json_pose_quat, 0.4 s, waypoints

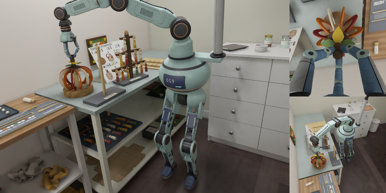R 331 -581 1011, 0 1 -100, 74 -67 -1, 15, tips 0 -16 145, 15 5 146, -11 10 145. Base. Camera 1178 566 1283, -75 -53 -40, -55 83 -7
{"arm": {"position": [0.331, -0.581, 1.011], "rotation": [0.003, -0.913, -0.408, 0.000], "gripper": 0.015, "thumb": [0.000, -0.016, 0.145], "index": [0.015, 0.005, 0.146], "middle": [-0.011, 0.010, 0.145]}, "base": [0.000, 0.000, 0.000]}

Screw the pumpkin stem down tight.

{"arm": {"rotation": [0.004, -0.944, -0.331, 0.004], "thumb": [0.000, 0.008, 0.131], "index": [-0.019, -0.007, 0.122], "middle": [0.013, -0.012, 0.124]}}
